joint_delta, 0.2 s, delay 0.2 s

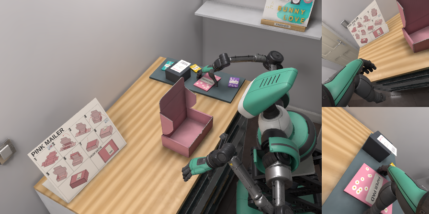R joints 111 103 -68 132 72 -86 58, 458 -415 884, 0 0 -100, 86 -51 0, 96, tips 15 -21 118, 21 115 119, 4 116 120, -13 117 116, -28 112 96. L joints 143 91 -76 119 97 -97 24, 442 366 1017, 0 0 -100, -100 8 0, 77, tips 15 -1 125, 21 -93 126, 4 -93 125, -12 -93 121, -28 -95 107. Torso joints 83. Base. Camera 369 1155 2173, 18 -70 -69, -98 -17 -8

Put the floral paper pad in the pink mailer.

R500500500499500500499493t500516507i500481507m500484506r500483506l500484510 L500499500500500500501500t500500500i499501500r500500500l500500500 B500500500
